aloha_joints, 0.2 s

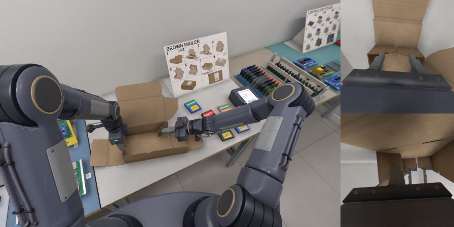R joints 35 60 24 108 64 29 21, 473 -61 853, 28 87 -41, -95 31 0, 0. L joints -29 42 -25 109 -7 35 106, 437 141 883, 1 1 -100, 100 1 1, 63. Torso joints 537. Base. Head -10 52. Camera 44 -14 1544, 61 -11 -79, -17 -98 0
[-0.498, 0.734, -0.428, 1.900, -0.125, 0.604, 1.849, 0.57, 0.614, 1.055, 0.425, 1.887, 1.114, 0.503, 0.363, 0.00, 0.537, 0.000, 0.000, 0.000, -0.175, 0.906]

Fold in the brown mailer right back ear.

[-0.476, 0.764, -0.415, 1.896, -0.116, 0.587, 1.838, 0.60, 0.548, 0.971, 0.288, 1.853, 0.947, 0.647, 0.516, 0.00, 0.536, 0.000, 0.000, 0.000, -0.177, 0.907]
